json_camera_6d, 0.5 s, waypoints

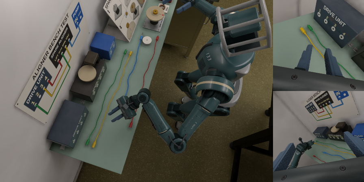R 169 -408 1059, -83 55 -10, -47 -60 65, 110. L -123 133 1134, -76 53 37, -44 -85 30, 29. Base. Camera 1229, 2 -37 -93
{"right": {"position": [0.169, -0.408, 1.059], "rotation": [-0.298, -0.584, -0.755, -0.469, -0.599, 0.649], "gripper": 0.110}, "left": {"position": [-0.123, 0.133, 1.134], "rotation": [-0.476, -0.065, -0.877, -0.440, -0.846, 0.302], "gripper": 0.029}, "base": [0.000, 0.000, 0.000]}

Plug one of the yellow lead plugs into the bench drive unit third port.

{"right": {"position": [0.169, -0.408, 1.059], "rotation": [-0.298, -0.584, -0.755, -0.470, -0.599, 0.649], "gripper": 0.110}, "left": {"position": [-0.203, 0.221, 1.186], "rotation": [-0.325, 0.206, -0.923, -0.848, -0.495, 0.188], "gripper": 0.029}, "base": [0.000, 0.000, 0.000]}
